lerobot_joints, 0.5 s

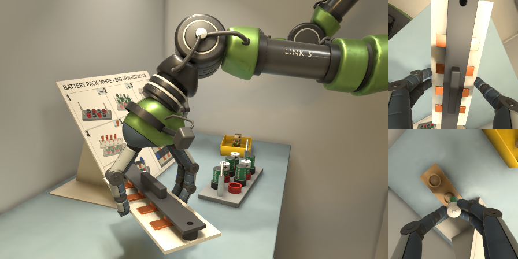R joints 14 30 58 -28 -58 -134, 671 -418 100, -1 0 -100, -61 79 0, 17, tips 0 -18 145, 12 16 146, -12 17 147. L joints -2 25 69 -24 -61 -142, 685 235 123, 0 0 -100, 86 51 0, 74, tips 0 46 145, 12 -45 146, -12 -45 147. Torso joints 840. Base. Camera 642 675 348, -3 -97 -25, -100 2 4
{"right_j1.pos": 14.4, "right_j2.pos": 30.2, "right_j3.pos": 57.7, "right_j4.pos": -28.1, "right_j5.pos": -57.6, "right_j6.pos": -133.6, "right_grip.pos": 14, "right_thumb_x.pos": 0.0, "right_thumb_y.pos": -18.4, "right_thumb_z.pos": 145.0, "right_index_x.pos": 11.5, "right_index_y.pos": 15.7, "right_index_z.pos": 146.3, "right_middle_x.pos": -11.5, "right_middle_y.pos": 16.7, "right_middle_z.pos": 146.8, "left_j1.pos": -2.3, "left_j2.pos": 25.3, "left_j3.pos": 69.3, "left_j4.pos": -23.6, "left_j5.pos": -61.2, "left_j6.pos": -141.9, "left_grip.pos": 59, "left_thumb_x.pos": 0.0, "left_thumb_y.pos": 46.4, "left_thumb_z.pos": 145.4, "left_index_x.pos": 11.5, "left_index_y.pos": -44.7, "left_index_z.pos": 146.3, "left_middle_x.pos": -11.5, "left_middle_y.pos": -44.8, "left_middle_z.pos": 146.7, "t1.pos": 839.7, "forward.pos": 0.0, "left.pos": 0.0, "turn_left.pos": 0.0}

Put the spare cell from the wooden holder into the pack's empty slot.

{"right_j1.pos": 0.8, "right_j2.pos": 16.2, "right_j3.pos": 84.2, "right_j4.pos": -34.2, "right_j5.pos": -79.9, "right_j6.pos": -124.6, "right_grip.pos": 2, "right_thumb_x.pos": 0.0, "right_thumb_y.pos": -9.4, "right_thumb_z.pos": 141.9, "right_index_x.pos": 11.5, "right_index_y.pos": 8.7, "right_index_z.pos": 144.3, "right_middle_x.pos": -11.5, "right_middle_y.pos": 7.7, "right_middle_z.pos": 143.8, "left_j1.pos": -2.3, "left_j2.pos": 25.3, "left_j3.pos": 69.4, "left_j4.pos": -23.6, "left_j5.pos": -61.3, "left_j6.pos": -142.0, "left_grip.pos": 47, "left_thumb_x.pos": 0.0, "left_thumb_y.pos": 23.0, "left_thumb_z.pos": 142.5, "left_index_x.pos": 11.5, "left_index_y.pos": -25.3, "left_index_z.pos": 143.6, "left_middle_x.pos": -11.5, "left_middle_y.pos": -25.5, "left_middle_z.pos": 144.6, "t1.pos": 839.9, "forward.pos": 0.1, "left.pos": 0.0, "turn_left.pos": 0.0}
